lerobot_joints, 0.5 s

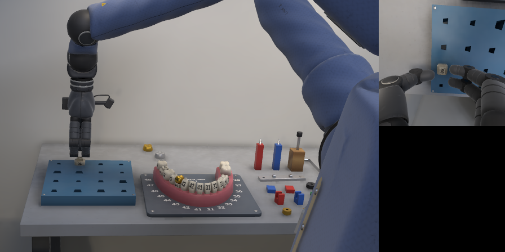R joints -47 135 26 89 -60 29 8, 800 -573 859, 1 0 -100, -44 90 -1, 29, tips 0 -27 159, 15 25 160, -15 25 161. Torso joints 510. Base. Camera 94 777 1420, 27 -92 -30, -95 -31 7
{"j1.pos": -46.5, "j2.pos": 135.2, "j3.pos": 25.6, "j4.pos": 88.5, "j5.pos": -60.1, "j6.pos": 29.1, "j7.pos": 8.5, "grip.pos": 19, "thumb_x.pos": 0.0, "thumb_y.pos": -26.6, "thumb_z.pos": 158.8, "index_x.pos": 15.2, "index_y.pos": 24.7, "index_z.pos": 160.1, "middle_x.pos": -15.2, "middle_y.pos": 24.9, "middle_z.pos": 160.6, "t1.pos": 510.3, "forward.pos": 0.0, "left.pos": 0.0, "turn_left.pos": 0.0}

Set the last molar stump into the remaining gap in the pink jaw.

{"j1.pos": -48.5, "j2.pos": 134.6, "j3.pos": 25.6, "j4.pos": 89.0, "j5.pos": -58.4, "j6.pos": 27.4, "j7.pos": 9.8, "grip.pos": 19, "thumb_x.pos": 0.0, "thumb_y.pos": -27.1, "thumb_z.pos": 158.9, "index_x.pos": 15.2, "index_y.pos": 24.1, "index_z.pos": 159.9, "middle_x.pos": -15.2, "middle_y.pos": 25.0, "middle_z.pos": 160.5, "t1.pos": 510.3, "forward.pos": 0.0, "left.pos": 0.0, "turn_left.pos": 0.0}
